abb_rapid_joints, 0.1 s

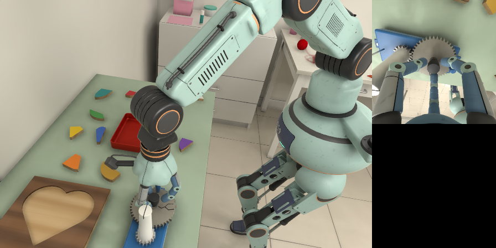R joints -33 48 74 -5 51 153, 495 341 69, 0 1 -100, -45 -89 -1, 33, tips 0 -24 146, 21 12 147, -21 12 147. Torso joints 275. Base. Camera 470 730 606, -6 -78 -62, -100 1 9
MoveAbsJ [-33.4,48.0,74.1,-5.3,51.0,153.1], vmax, fine, tool0;
g_MoveTo 32.6;
Set_thumb [0.0,-24.3,146.2];
Set_index [21.0,12.1,146.6];
Set_middle [-21.0,12.5,146.7];
Set_torso [275.4];
Set_base [0.0,0.0,0.0];

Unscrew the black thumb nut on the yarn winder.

MoveAbsJ [-33.4,48.0,74.1,-5.3,51.1,152.6], vmax, fine, tool0;
g_MoveTo 26.6;
Set_thumb [0.0,-20.3,146.2];
Set_index [17.0,10.1,146.6];
Set_middle [-17.0,9.5,146.7];
